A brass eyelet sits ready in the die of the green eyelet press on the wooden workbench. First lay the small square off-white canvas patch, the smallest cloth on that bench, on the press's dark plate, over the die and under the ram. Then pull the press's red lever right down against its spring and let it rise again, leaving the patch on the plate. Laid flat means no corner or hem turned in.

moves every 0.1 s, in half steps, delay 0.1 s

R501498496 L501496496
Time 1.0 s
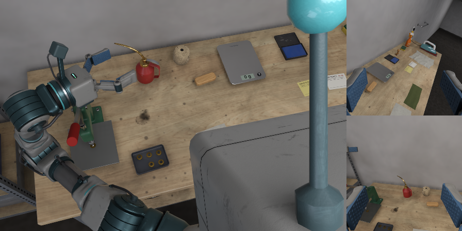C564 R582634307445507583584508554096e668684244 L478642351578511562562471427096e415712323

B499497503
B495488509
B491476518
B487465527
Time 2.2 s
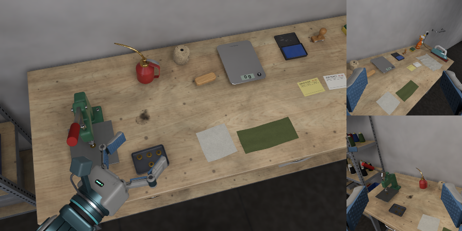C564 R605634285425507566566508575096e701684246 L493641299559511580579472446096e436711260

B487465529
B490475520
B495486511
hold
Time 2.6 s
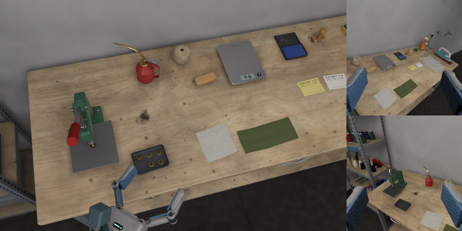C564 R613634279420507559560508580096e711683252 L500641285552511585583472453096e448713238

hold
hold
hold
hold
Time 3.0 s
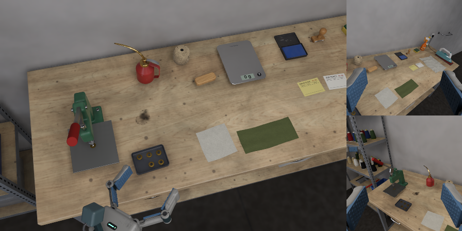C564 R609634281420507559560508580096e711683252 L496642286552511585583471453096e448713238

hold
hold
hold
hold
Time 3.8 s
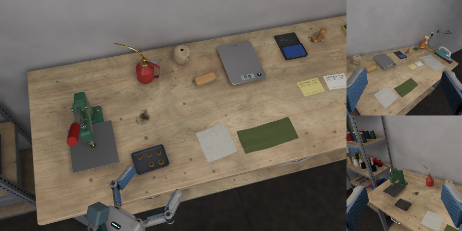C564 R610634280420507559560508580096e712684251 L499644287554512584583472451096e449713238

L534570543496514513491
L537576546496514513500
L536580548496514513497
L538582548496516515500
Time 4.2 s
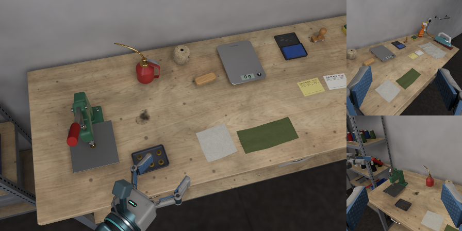C564 R610634280420507559560508580096e712684251 L505660297560519578580478444084e454724240

L538582548496516515496
L537580546496514513500
L536582548496514513496
L536582548496516515500
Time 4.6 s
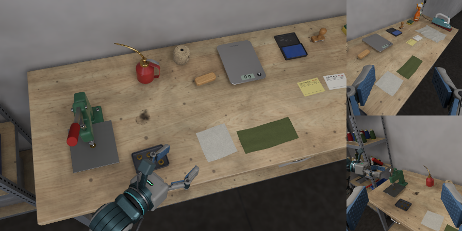C564 R610634280420507559560508580096e712684251 L514681309567529568574485434074e461735239

L538582548496516515496
L536582550496514515500
L536582550496514515496
L536582548496514513500e519512520
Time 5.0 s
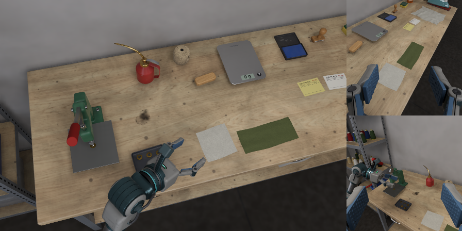C564 R610634280420507560560508580096e712683251 L521698319571538560567490427068e463738240

L536580550496514513497e524512525
L536580550496514515500e525508530
L534582549496514515496e526506532
L534582549496516515500e528508535
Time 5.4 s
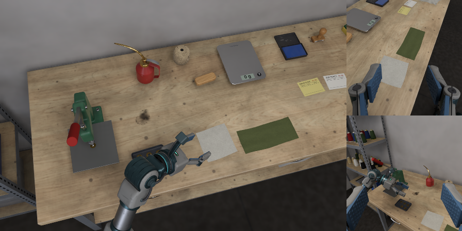C564 R610634280420507559560508580096e712683251 L529716331573547550559494419060e468740245

L534580549496516515496e530506540
L534580549496514515500e536506541
L536582550496514513496
L536582550498514514500
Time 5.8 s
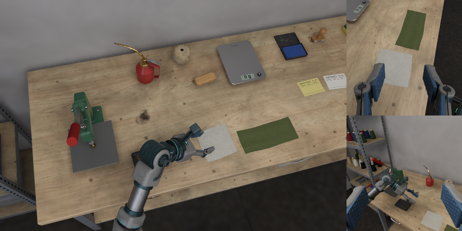C564 R610634280420507560560508580096e712683251 L537735342573557539549497413052e475742253

L534580549498514516497
L531574546498512516500
L527568543496512513500
L522552533497508510500
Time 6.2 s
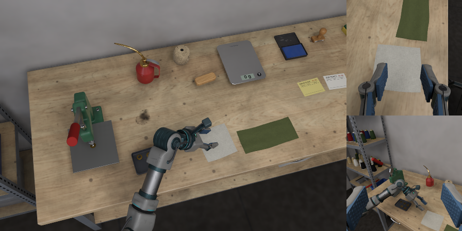C564 R610634280420507560560508580096e712683251 L544753353570565529539499408047e484742262

L514534523500504508500
L506516510501502504500
L499502502499500502497
hold
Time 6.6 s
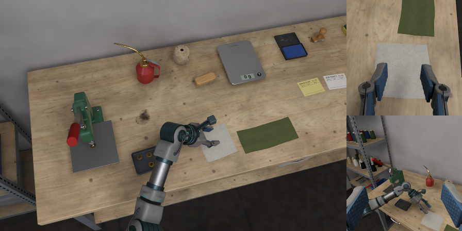C564 R610634280420507559560508580096e712683251 L547760357569568525535500406047e490741268

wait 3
L499496498
hold
L499494496
L499492496
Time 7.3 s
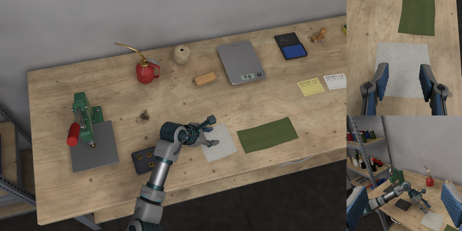C564 R610634280420507559560508580096e712683251 L547760357568568525535500406044e490741268

hold
hold
hold
L501502498
L499516498
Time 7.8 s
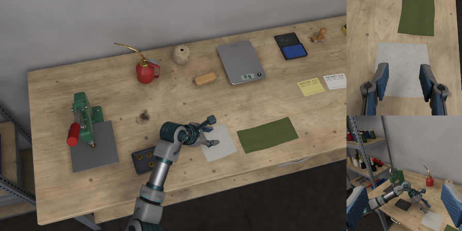C564 R610634280420507559560508580096e712683251 L547760357568568525535500406044e489741268

L498532499
L498548499502502499500
L496556499
L496556499
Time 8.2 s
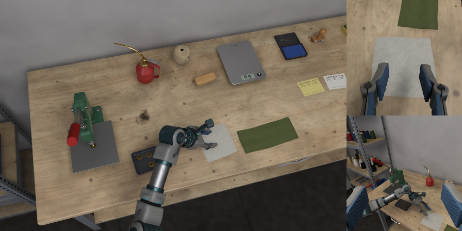C564 R610634280420507559560508580096e712683251 L547769357569568525534500406044e490742267

L496550499
L497538497
L499522498
L499504498
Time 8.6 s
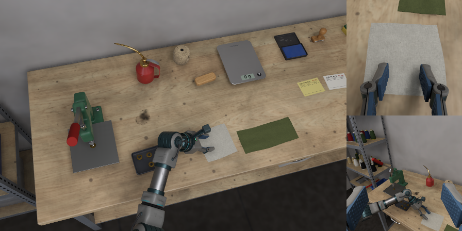C564 R610634280420507559560508580096e712683251 L546779357569568525534500406044e492745265

L501494498
L501496498
L501500498
L499500498
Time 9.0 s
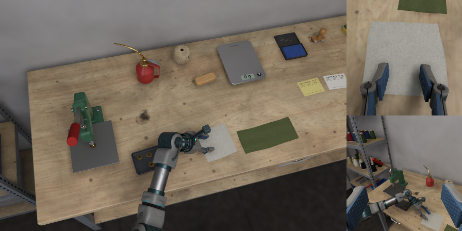C564 R610634280420507559560508580096e712683251 L546780357569568525534500406044e492745265

hold
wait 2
L501498498
L501502498
L501504498500502500500
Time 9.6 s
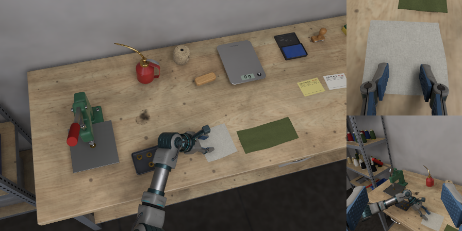C564 R610634280420507559560508580096e712683251 L546780357569568525534500406044e492745265

L501504498
L499502498
hold
L499502498
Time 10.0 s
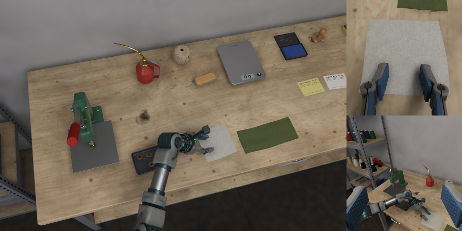C564 R610634280420507559560508580096e712683251 L546781357569568525534500406044e493745265

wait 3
L499504498499500502490
L499504498499500502490
L497504497499500502490
L497504497500498500490
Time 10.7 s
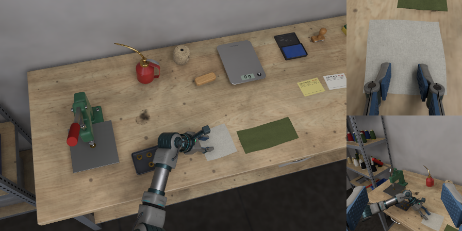C564 R610634280420507559560508580096e712683251 L546781357569568525533501406034e493745265

L495504496500498500490
L495504496499500502490
L495504496499500502490
L495504496499500502490
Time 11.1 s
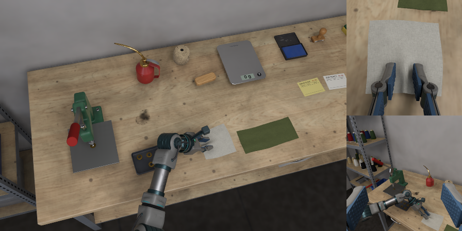C564 R611634280420507559560508580096e712683251 L546781357569567525534501406022e492745265

L495504496499500502493
hold
L497504495500500500495
L495504495
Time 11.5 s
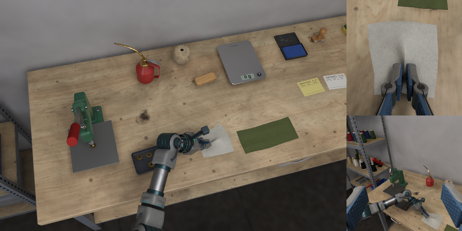C564 R611634280420507559560508580096e712683251 L545781357569568526534501406005e492745265

L495502496
hold
hold
L495480496
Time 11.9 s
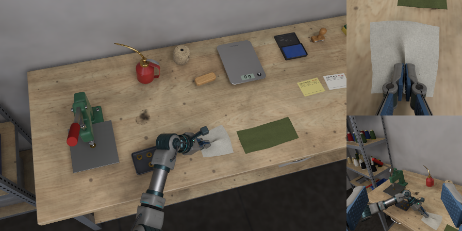C564 R611634280420507559560508580096e712683251 L545781357569567526534501406002e492745264

L493454496
L491428493
L486416490499500498500
L473416484
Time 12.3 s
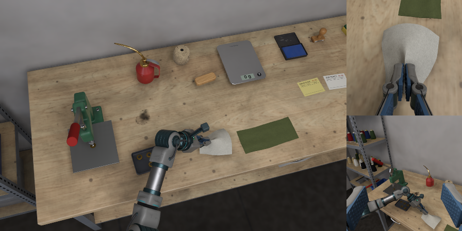C564 R610634280420507559560508580096e712683251 L543770356569568526534501406002e488743265

L460428478501496496500e468488489
L457454477501482496500
L455478477501470498500
L445490474501464498500
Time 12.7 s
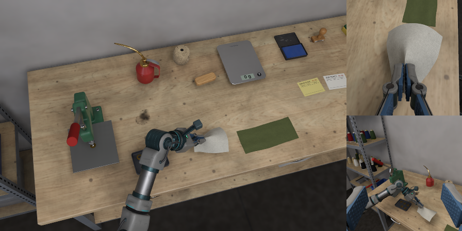C564 R610634280420507559560508580096e712683251 L535758352567567532543500410002e481741261

L434496469501464498500
L429498465501462498500
L427498465502462501500e462504429
L425498464502464501500e468502431
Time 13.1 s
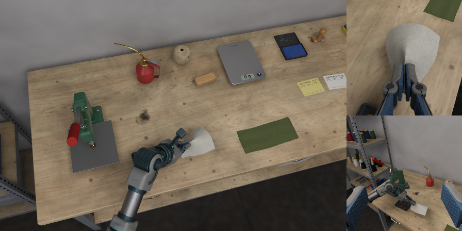C564 R610634280420507559560508580096e712683251 L520757345556566550567500425002e470742246

L427498463500464500500e471500432
L427498463500462500500
L427500465500462500500
L425500464500462500500
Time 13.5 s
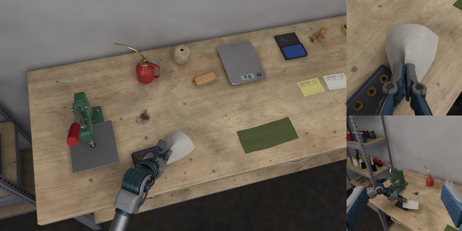C564 R610634280420507559560508580096e712684251 L504757338540565564584501447002e463742230

L425500462500462500500
L425500462500462500500
L425500462500460500500
L427500463500460500500
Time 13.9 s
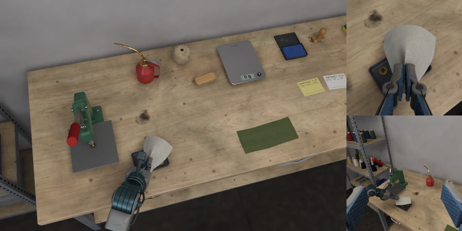C564 R610634280420507559560508580096e712684251 L488757330521565573596500472002e461742216

L431500466500462500500
L441500473500462500500
L446502477500462500500
L436506476500466500500
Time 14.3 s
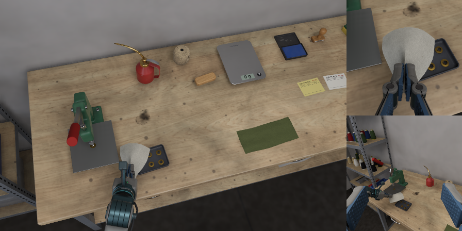C564 R610634280420507559560508580096e712684251 L474757324500564577600499500002e465746207

L422510476500472500500
L414514480499478502500
L415518484499482502500
L430516491500484500500
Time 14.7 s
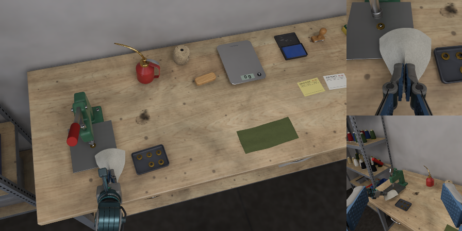C564 R610634280420507559560508580096e712684251 L456760319486564576598500519002e468748202

L450510494500488500500
L474504497
hold
L503496497500498500500
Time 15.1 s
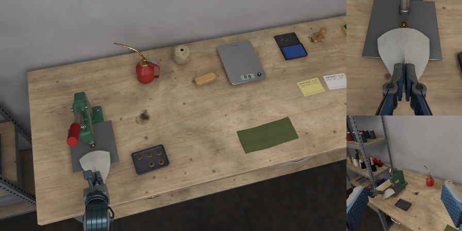C564 R610634280420507559560508580096e712684251 L447762319481564574597500525002e468748202

hold
hold
hold
hold
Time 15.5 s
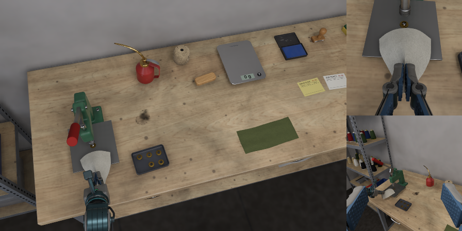C564 R610634280420507559560508580096e712684251 L447762319480564574597499526002e468749202

L504496499
hold
hold
hold
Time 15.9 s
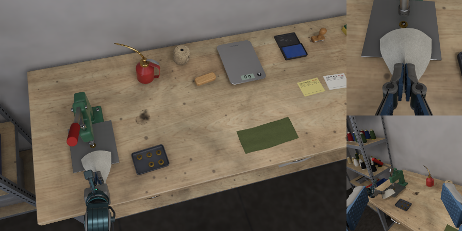C564 R610634280420507559560508580096e712684251 L447762319480564574597499526002e468749202

L497514510
L493530523
L488528536
L488520544
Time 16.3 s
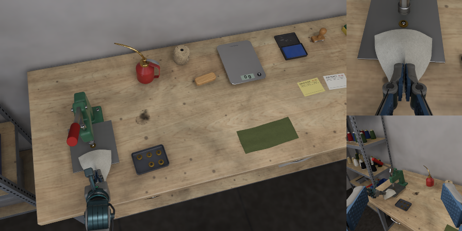C564 R610634280420507560560508580096e712684251 L445768324480564574597499526002e468749206

L488514549
L488510549
L489508547
L489508547
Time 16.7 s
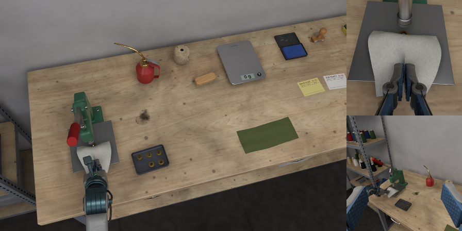C564 R610634280420507559560508580096e712684251 L443771334480564574597499526002e468749214

L492506543
L494502536
L497498518
L499496504
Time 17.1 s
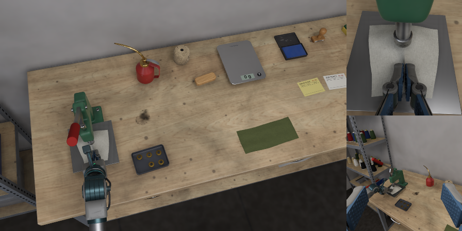C564 R610634280420507559560508580096e712684251 L440773343480564574597500526002e468748224

hold
hold
L503498497
L503502497500502500500
